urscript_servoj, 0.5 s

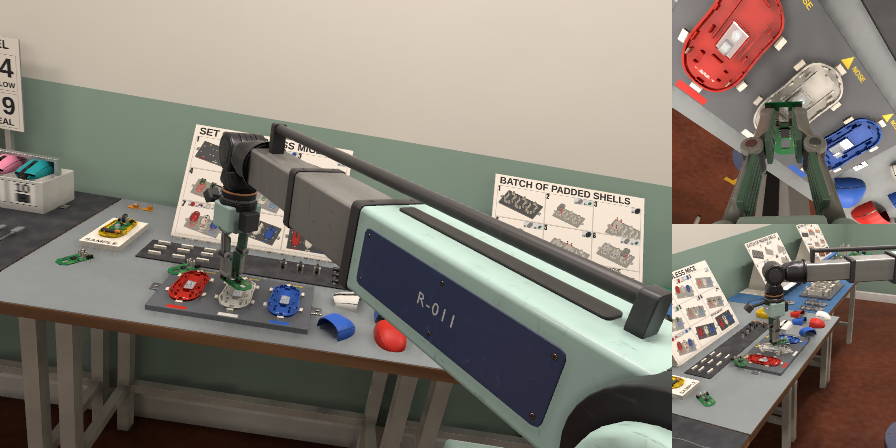R joints 56 90 134 132 0 -90 -15, 455 -603 872, 0 0 -100, -65 -76 0, 15. Torso joints 613. Camera 290 207 1275, -2 -94 -33, -99 -3 16
servoj([0.9797, 1.5660, 0.134, 0.132, 0.0023, -1.5664, -0.2700])
rq_move(216)
set_torso([0.613])

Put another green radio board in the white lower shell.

servoj([1.0238, 1.5580, 0.145, 0.144, 0.0029, -1.5575, 0.5049])
rq_move(237)
